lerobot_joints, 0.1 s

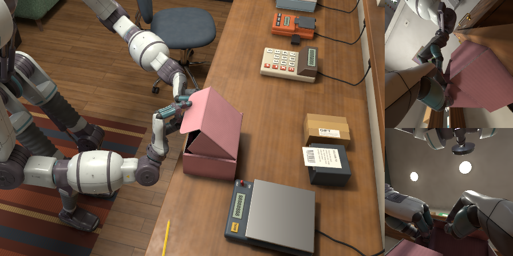R joints 22 13 -20 94 -13 63 19, 590 -1 930, 69 66 30, -39 -2 92, 0, tips 21 50 152, 25 69 155, 9 56 79. L joints 22 38 -31 113 -5 20 -58, 633 78 909, 95 -18 27, 22 97 -10, 0, tips 20 -47 153, 25 -65 154, 9 -56 79. Torso joints 478. Base. Camera 835 -764 1743, -19 63 -75, 96 29 0
{"right_j1.pos": 21.6, "right_j2.pos": 13.2, "right_j3.pos": -20.2, "right_j4.pos": 94.1, "right_j5.pos": -12.8, "right_j6.pos": 63.4, "right_j7.pos": 19.3, "right_grip.pos": 0, "right_thumb_x.pos": 21.1, "right_thumb_y.pos": 49.5, "right_thumb_z.pos": 152.1, "right_index_x.pos": 25.3, "right_index_y.pos": 69.3, "right_index_z.pos": 155.5, "right_middle_x.pos": 8.7, "right_middle_y.pos": 55.8, "right_middle_z.pos": 78.9, "left_j1.pos": 21.8, "left_j2.pos": 37.6, "left_j3.pos": -30.9, "left_j4.pos": 112.6, "left_j5.pos": -4.6, "left_j6.pos": 19.9, "left_j7.pos": -57.8, "left_grip.pos": 0, "left_thumb_x.pos": 20.0, "left_thumb_y.pos": -46.8, "left_thumb_z.pos": 153.2, "left_index_x.pos": 25.1, "left_index_y.pos": -65.2, "left_index_z.pos": 154.0, "left_middle_x.pos": 8.6, "left_middle_y.pos": -55.9, "left_middle_z.pos": 78.7, "t1.pos": 477.8, "forward.pos": 0.0, "left.pos": 0.0, "turn_left.pos": 0.0}

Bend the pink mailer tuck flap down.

{"right_j1.pos": 20.1, "right_j2.pos": 13.9, "right_j3.pos": -20.3, "right_j4.pos": 96.8, "right_j5.pos": -12.6, "right_j6.pos": 59.6, "right_j7.pos": 20.5, "right_grip.pos": 0, "right_thumb_x.pos": 22.2, "right_thumb_y.pos": 51.5, "right_thumb_z.pos": 151.6, "right_index_x.pos": 27.0, "right_index_y.pos": 56.4, "right_index_z.pos": 151.1, "right_middle_x.pos": 8.7, "right_middle_y.pos": 55.9, "right_middle_z.pos": 78.9, "left_j1.pos": 21.8, "left_j2.pos": 38.2, "left_j3.pos": -31.2, "left_j4.pos": 113.1, "left_j5.pos": -4.3, "left_j6.pos": 20.3, "left_j7.pos": -57.1, "left_grip.pos": 0, "left_thumb_x.pos": 22.1, "left_thumb_y.pos": -58.0, "left_thumb_z.pos": 149.9, "left_index_x.pos": 26.1, "left_index_y.pos": -56.9, "left_index_z.pos": 150.8, "left_middle_x.pos": 9.1, "left_middle_y.pos": -56.1, "left_middle_z.pos": 79.6, "t1.pos": 477.8, "forward.pos": 0.0, "left.pos": 0.2, "turn_left.pos": 0.0}
